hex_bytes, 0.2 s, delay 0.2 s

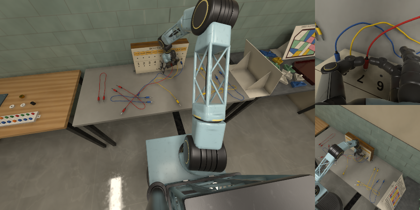R 131 702 862, 27 95 16, -92 31 -23, 9, tips 0 -19 157, 30 97 175, 0 13 161, -30 103 173. Base. Camera 781, 0 85 53, 100 0 0

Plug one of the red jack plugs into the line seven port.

8108068138037BF7CEE888007DA8028008247E580082E7F98008117F1800800800
